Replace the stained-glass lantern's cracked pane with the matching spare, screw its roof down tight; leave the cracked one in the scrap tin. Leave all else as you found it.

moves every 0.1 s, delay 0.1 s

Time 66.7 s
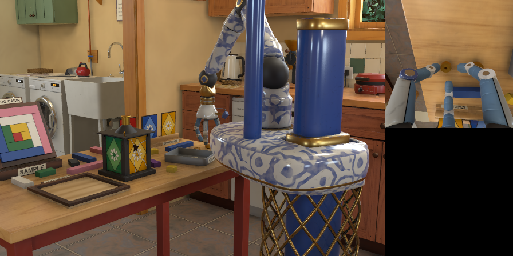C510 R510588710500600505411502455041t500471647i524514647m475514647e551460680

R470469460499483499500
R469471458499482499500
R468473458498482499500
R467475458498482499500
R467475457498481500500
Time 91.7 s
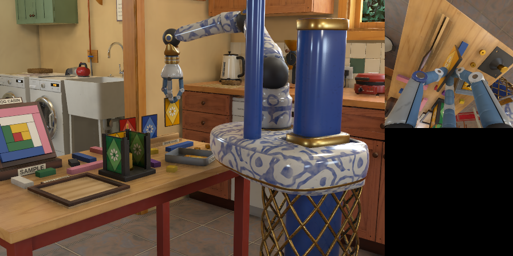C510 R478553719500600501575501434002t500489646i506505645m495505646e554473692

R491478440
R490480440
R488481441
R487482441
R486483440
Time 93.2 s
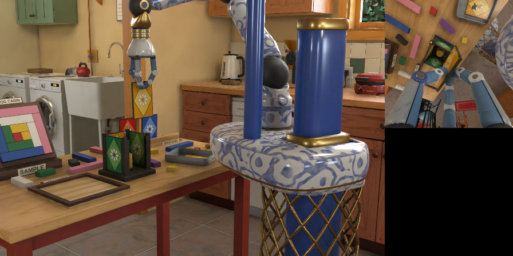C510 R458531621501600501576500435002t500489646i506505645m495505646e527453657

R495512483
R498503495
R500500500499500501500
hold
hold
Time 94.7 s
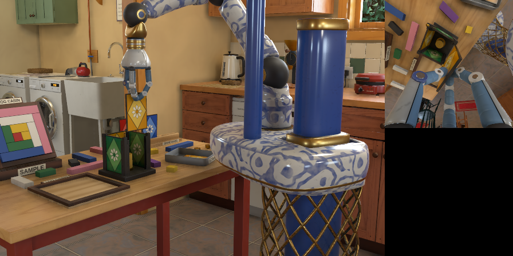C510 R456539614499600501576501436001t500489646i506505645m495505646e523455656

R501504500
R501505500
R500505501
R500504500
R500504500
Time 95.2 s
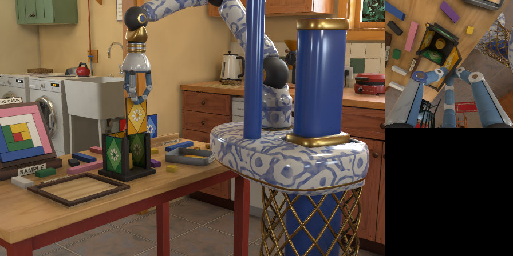C510 R456542614498600502577503436001t500489646i506505645m495505646e522455656

R500504500
R500505500
R501505500
R501504500
R500504500
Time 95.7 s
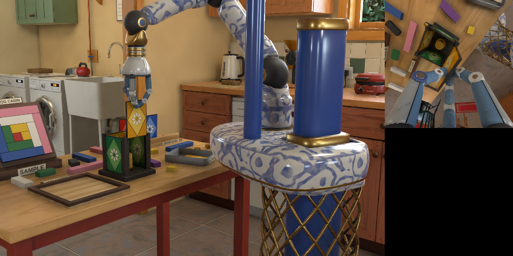C510 R456544614498600502577503436001t500489646i506505645m495505646e521456656

R500505500
R500505500
R500503500
hold
hold
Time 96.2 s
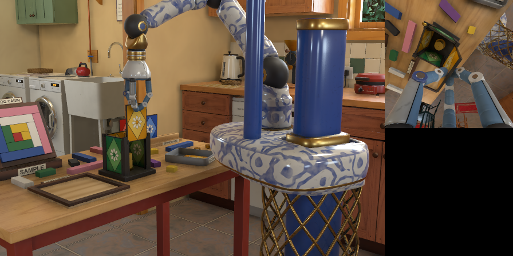C510 R456547614498600502577503436001t500489646i506505645m495505646e521457657

hold
R501513500
R501528500
R500535500
R500536500
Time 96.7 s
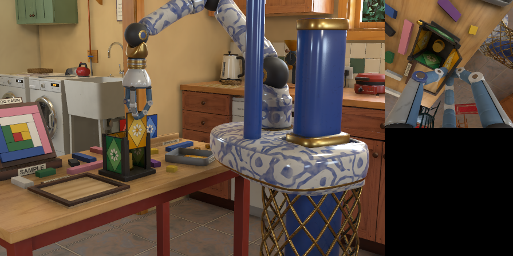C510 R456557615498600502577503436001t500489646i506505645m495505646e516460657

R501535500
R501532500
R501524500
R501515500
R501506500
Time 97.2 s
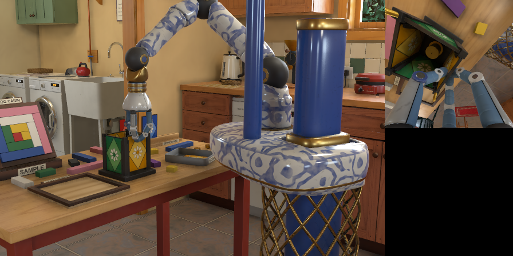C510 R456573614498600502577503436001t500489646i506505644m495505646e509466657

R501501501
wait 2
Rt500507497i494496497m507495496
Rt500499500i499500500m501500500
Ri501500500m499500500
Rt500499500i501501500m499500500
Rt500499499i502501499m499501499
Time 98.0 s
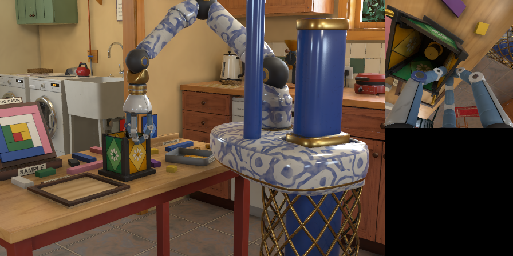C510 R456573614498600502577503436005t500487647i508506645m493506647e509466657

Rt500498499m498501499
hold
hold
R500493500t500495501i506503502m492504501
R500481500t500489501i512506502m487506501e508495503
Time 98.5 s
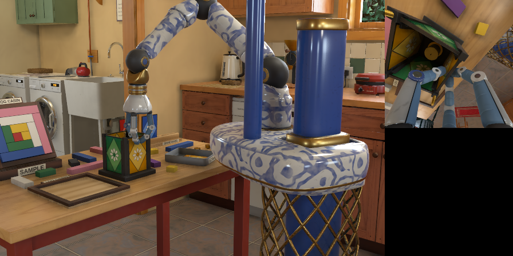C510 R456572614498600502577503436011t500484646i510507645m490507646e510465657

R504472505499503500500t500487501i515507502m485507501
R512468513499508500500t500491500
R523473523500513500500
R534485533500516499500
R539495539499517499500
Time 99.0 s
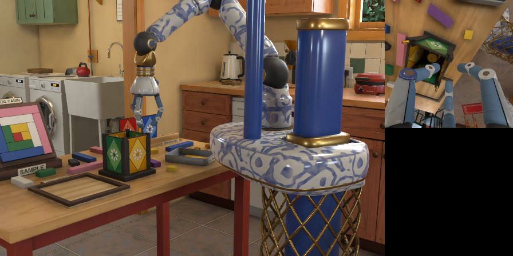C510 R466558624498600502564503424041t500471647i524514647m475514647e527455660

R541501541499518499500
R542505541499518499500
R541508540500517499500
R540509540500517499500
R540510540500517499500
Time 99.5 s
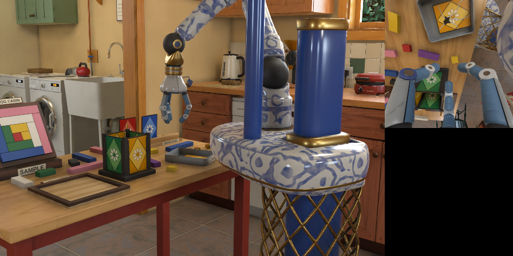C510 R490562649499600501532501405042t500471647i525514647m475514647e550446659

R540511540500517499500
R539511539500517500500
R540512539500517500500
R540513539500517499500
R539513539500517499500
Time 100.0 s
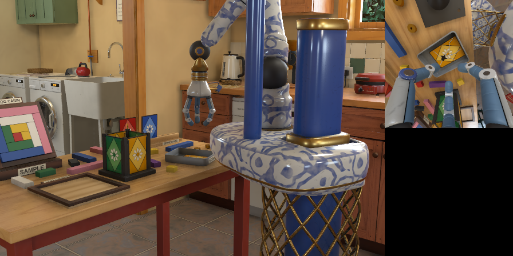C510 R509568669499600500504500400042t500471647i525514647m475514647e564445659

R539514539501518499500
R539515539501518499500e518507512
R538515539500517499500
R535514536500515499500
R529511530501513499500
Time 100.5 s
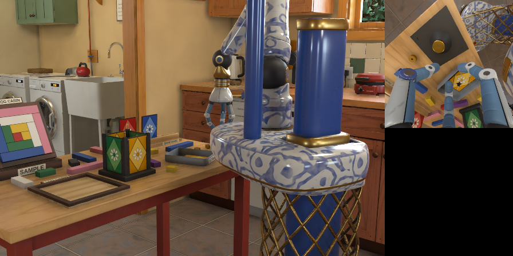C510 R530577691499600499471499404042t500471647i525514647m475514647e575450666

R519507519501508499500
R508503509501503499500
hold
hold
R500500500
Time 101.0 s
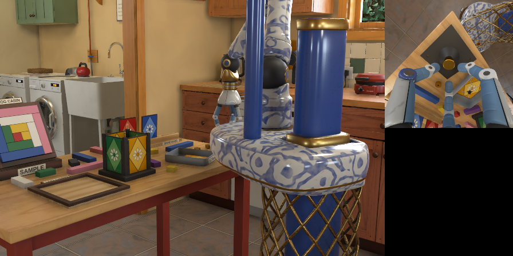C510 R535578696500600500464500407042t500471647i525514647m475514647e576451668

hold
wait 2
R500510500t500501500m501500500
R500520499
R500522500
R501520499t500503500i498499500m502498500
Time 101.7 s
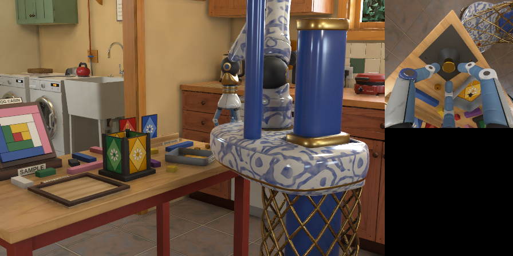C510 R535586696500600500464500407041t500472647i525514647m476514647e574455674

R501517499t500508500i493496500m507496500
R500513500t500512500i490494500m510494500
R500506500t500502499i497498499m504498499
Rt500503497i495497496m506496496
Ri496497496m506496495
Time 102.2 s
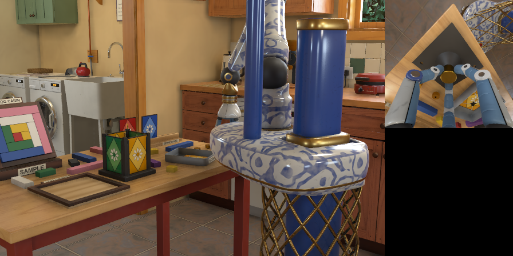C510 R535591696500600500464500407025t500479646i517510646m482511647e571458678

Rt500502498i498499498m504498497
Rt500503499i497499499m504498498
Rt500504498i495498498m506497497
Rt500505498i494497497m506496497
Rt500506498i493496497m508495497
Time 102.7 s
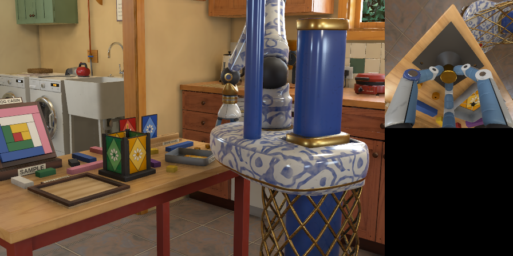C510 R535592696500600500464500407023t500480645i517509644m483510645e571458678

R500497500
R499488499
R495478496
R484470487i493497497
R472465478t500506498i492497497m508494496
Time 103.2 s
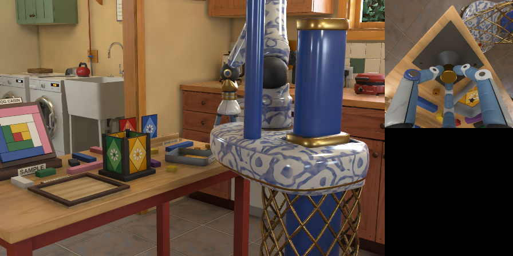C510 R534585694500600500464500407022t500480645i516509644m484510645e572453671

R464464473t500507497i491496496m510493495
R461468470t500508497i489495495m511492494
R459471468t500509496i489494494m512492493
R457473467
R457475467
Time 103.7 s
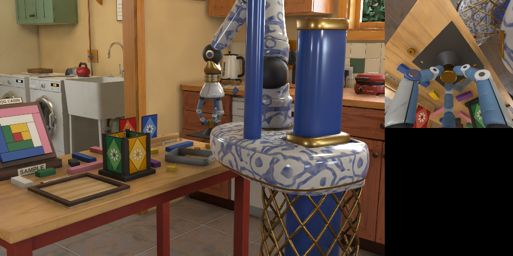C510 R513567678500600501464501407021t500481645i515509644m484509645e563444655

R457476468
R456477467e484499496
R455478466
R455479466
R455480465
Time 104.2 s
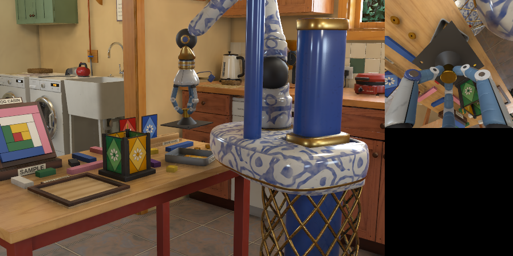C510 R490554659500600501464501407021t500481645i515509644m484509645e553443652

R454481465
R455483465
R454485465
R454488465
R454493464
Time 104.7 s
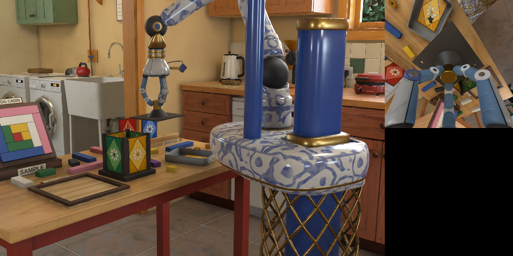C510 R465545639500600500464500407021t500481645i515509644m484509645e534448654

R456498464
R465509472
R476518480
R488513490500500501500
R497504497
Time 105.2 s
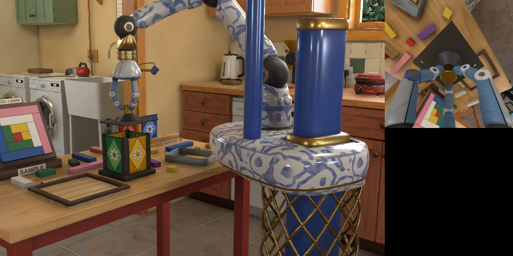C510 R446549623501600500464500407021t500481645i515509644m484509645e516458652

hold
hold
R500499501
hold
hold
hold
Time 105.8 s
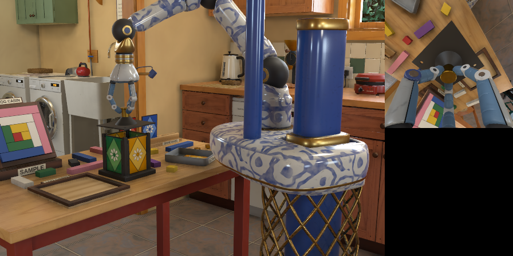C510 R446550623500600500464500407021t500481645i515509644m484509645e516457652

R500500500i490494495m513494493
R500502500500501501500
R500503500499501502500
R500504500
R501504500
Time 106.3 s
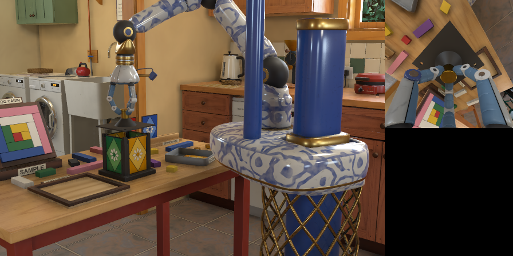C510 R446551623498600499463499407021t500481645i516508644m484510645e516458653

R500504499i489495495m511492494
R500499500
hold
hold
hold
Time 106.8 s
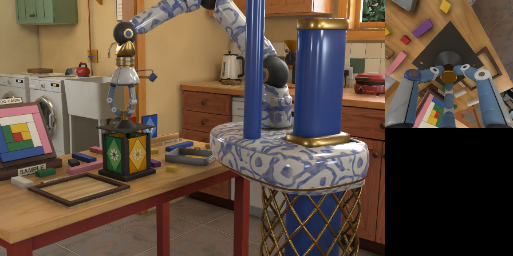C510 R446552623498600499463499407021t500481645i516509645m484509645e516458653

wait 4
R501500500
hold
R500500500
R500501500
hold
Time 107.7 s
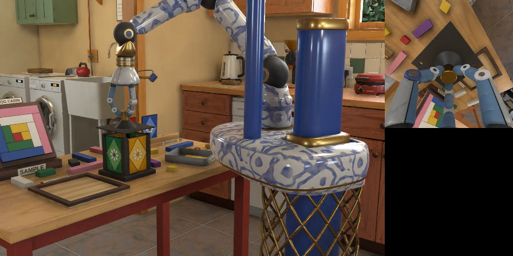C510 R446552623498600499463499407021t500481645i516509645m484509645e516458653

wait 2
R500499500
R500498500
hold
R500498500
R500497500
hold
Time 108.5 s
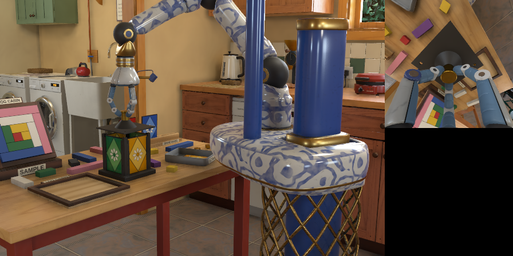C510 R446552623498600499463499407021t500481645i516509645m484509645e516458653

R500499500
R500500500
R500500500i488494494
R500500500
R500501500
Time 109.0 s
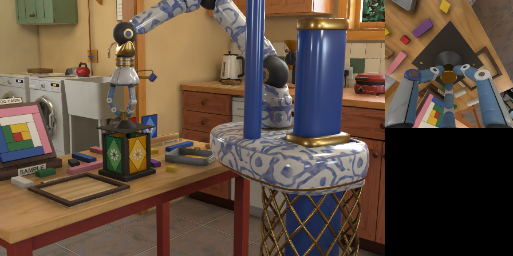C510 R446552623498600499463499407021t500481645i516509645m484509645e516458653

hold
hold
R500501501
R501500501
R501498502
hold
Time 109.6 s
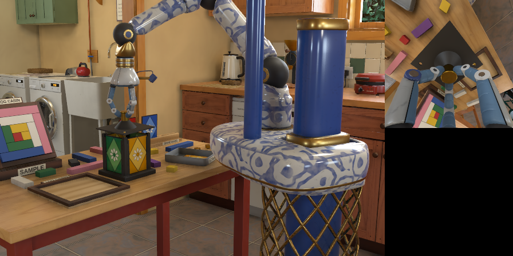C510 R446553623498600499463499407021t500482644i516509645m484510645e516458653

R500500500
R500501500
R500501500
R500501500
R501500501
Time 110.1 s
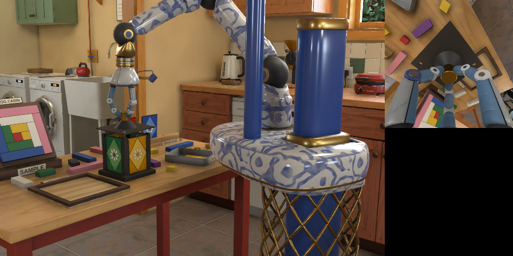C510 R446553623498600499463499407021t500482644i516509645m484510645e516458653

R502499501
R501499500
hold
R500500499
hold
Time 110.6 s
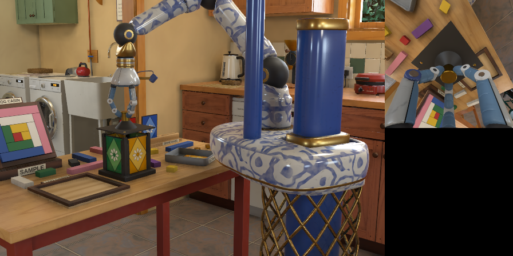C510 R446553623498600499463499407021t500481645i515509645m484509645e516458653

R500500500
R500500500
R500500500
R501500500
R501501500
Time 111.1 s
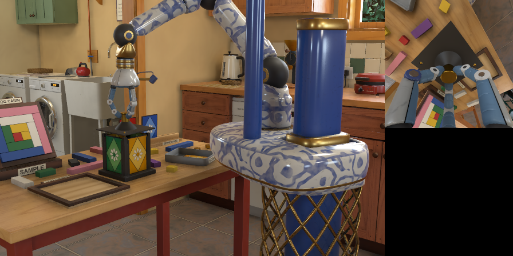C510 R446554623498600499463499407021t500481645i515509645m484509645e516458653

hold
R500500500
R500500500
R500500500
R500501500
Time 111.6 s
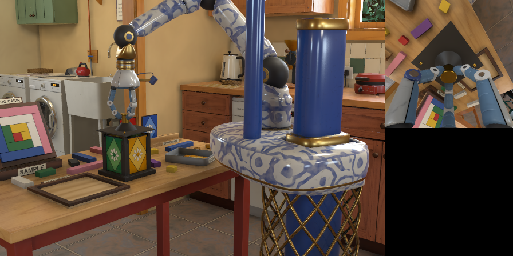C510 R446555623498600499463499407021t500481645i515509645m484509645e515458653

hold
R501500500
R501500500
R500500500
R500501500
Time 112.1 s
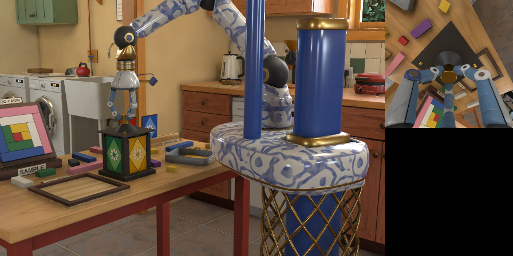C510 R446555623498600499463499407021t500481645i515509645m484509645e515459653

hold
R500500500
R500500500
R500501500
hold
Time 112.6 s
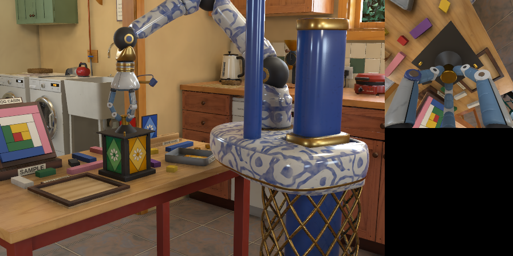C510 R446556623498600499463499407021t500481645i515509645m484509645e515459653

R501500500
R501501500
hold
R500502500
R500501500
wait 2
R500500500499500501500
hold
R501500500500500500500i488494493m512494494
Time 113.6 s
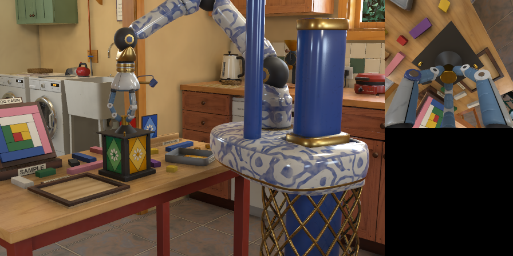C510 R446556623497600498463498407021t500481645i515509644m484509645e515459653

R500499500500500500500
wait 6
R500500500
hold
hold
R500501500t500504498i494497497m506497497
Rt500499500i499500500m501500500
Ri501500500m499500500
Rt500499500i501501500m499501500
Rt500498500i502501500m498501500
Rt500497500i502501500m498501500
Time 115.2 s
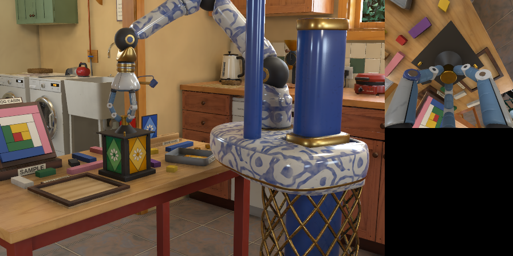C510 R446557623497600498463497407028t500477645i518510645m481511645e515459653

Ri502501500m498501500
Rt500497501i503502501m497502501
Rt500497501i504502501m496502501
Rt500497501i504502502
R500492500t500497500i503502501m497502500
R501480501500501500500t500498501i502502501
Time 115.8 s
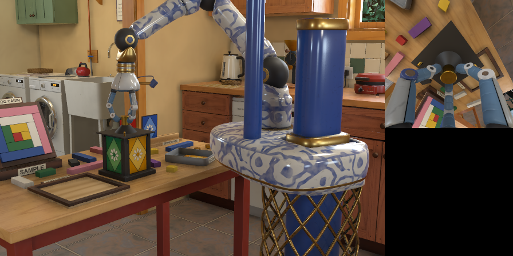C510 R446556622497600498463497407037t500473646i523513646m477513646e515458653

R508476510500502500500m499501500
R519480525499504500500i501501500
R528491538499506499500
R532505542499506499500
R532515543500506499500
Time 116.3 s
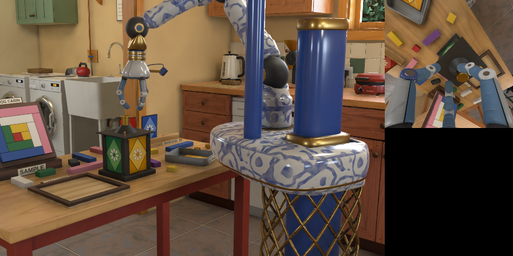C510 R458550640497600497454496411040t500472647i524514646m476514646e530451656

R532518543500507499500
R532520542499507499500
R532522542499507498500
R532524542500506498500
R531525541500506499500
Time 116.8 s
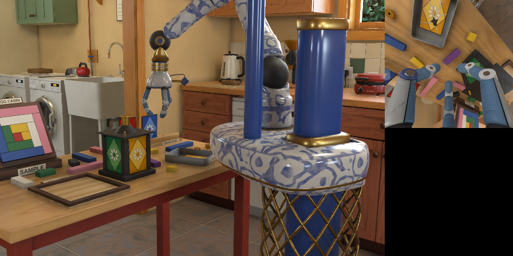C510 R474561662499600496444496417040t500472647i524514646m476514646e541450663

R530524540500507499500e514508519
R530525540500507499500
R530526540500506499500
R531527540500506499500
R530527539500507499500
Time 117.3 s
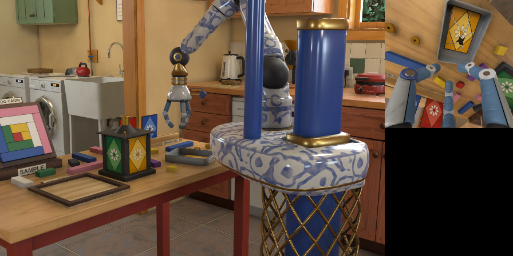C510 R490576684500600495434496425040t500472647i524514646m476514646e548456675

R530527540500507499500
R527524536500506499500
R522520529501505499500
R515514519
R506505508501501500500
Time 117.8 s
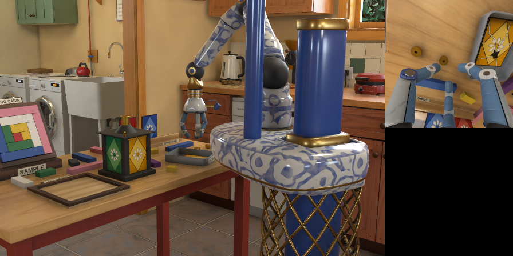C510 R503588702500600494427496432040t500472647i524514646m476514646e553464684

R501500501
hold
hold
hold
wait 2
R501510500t500502499i499499500
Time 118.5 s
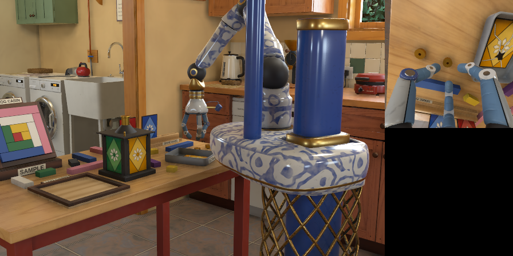C510 R504588702500600495427497432040t500472647i524514646m476514646e553464684

R502520500t500505498i495497498m505497498
R502522500t500502500i499499500m501499500
R502520500t500501500i499499500m502499500
R501516500t500504499i495497499m505497499
R501512500t500504501i497498501m502499501
